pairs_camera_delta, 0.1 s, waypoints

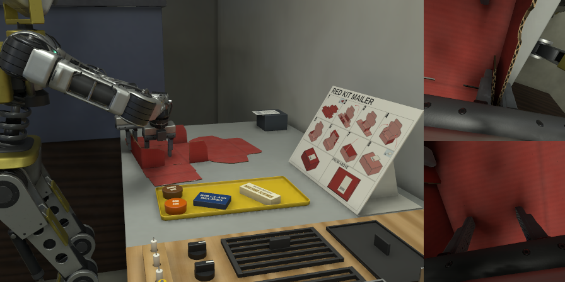R -193 48 1427, -7 88 46, 93 -11 34, 71. L -302 20 1492, 1 96 29, -93 11 -35, 10. Base. Camera 465, -1 -96 -28

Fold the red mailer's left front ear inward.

R: position x=+0 y=+9 z=+3 rotation rx=-0.4 ry=+0.0 rz=+0.0 grip=-1 | L: position x=+2 y=+1 z=-2 rotation rx=-0.6 ry=+0.0 rz=-0.1 grip=-2 | base forward=+0 left=+0 turn_left=+0.0
